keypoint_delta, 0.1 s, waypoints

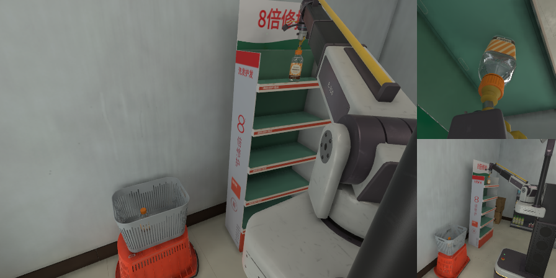R 474 54 1219, 3 97 22, 7 22 -97, 0. Camera 1362, 1 43 90, 100 -1 0

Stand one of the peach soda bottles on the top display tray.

R500497498500501501500501501
